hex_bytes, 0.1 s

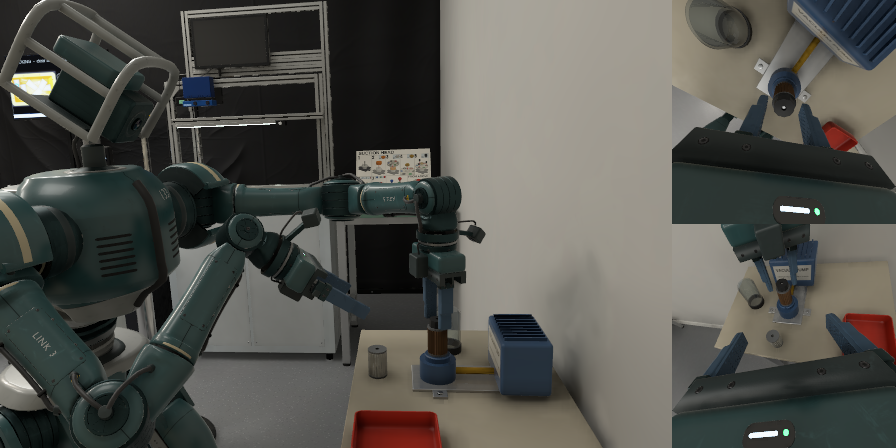R 12 289 823, 80 57 18, 22 1 -98, 110. L 159 339 852, 0 100 1, 26 1 -96, 44. Base. Camera 457, -1 20 98, 100 4 0

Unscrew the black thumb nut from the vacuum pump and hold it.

8008008008008008000007FE7FF80A7F87FCA11990800800800
